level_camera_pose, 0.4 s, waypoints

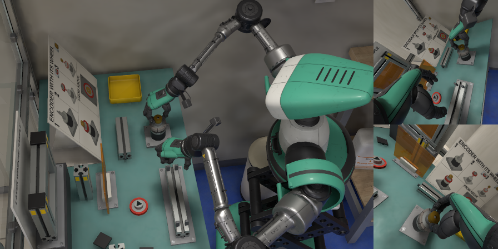R -48 1392 1125, 0 100 1, -98 0 -19, 23, tips 12 27 124, 25 64 125, 6 64 125, -10 44 56, -22 42 51. L 17 1298 877, 0 100 0, 86 0 -52, 68, tips 15 -5 124, 24 -88 126, 6 -89 126, -10 -40 66, -22 -39 60. Base. Camera 1502, 3 78 62, 100 -4 0
R488848531500600501402500481023t500500500i500500500m500500500r500500500l500500500 L504825469500600500586500448068t500500500i500500500m500500500r500500500l500500500 B500500500

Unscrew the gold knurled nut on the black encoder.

R488848531500600501434500425008t504519494i497488496m500491497 L504825469501600500586499449069i500501500m500499500
